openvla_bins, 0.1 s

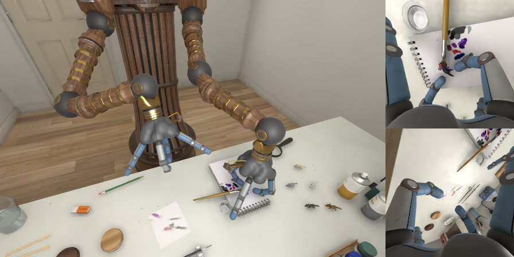R -83 133 639, 24 94 24, 8 23 -97, 47, tips 0 -33 163, 146 0 157, 0 33 163, -146 0 157. L 213 231 701, -5 79 61, -83 -37 42, 35, tips 0 27 162, 145 0 158, 0 -28 163, -145 0 158. Camera 650, 1 -76 -65

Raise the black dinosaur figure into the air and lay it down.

128 128 128 128 128 128 41 128 133 128 128 128 128 128 123 128 128 128 128 128 128 128 128 128 128 35 128 128 128 128 128 128 128 128 128 128 128 128
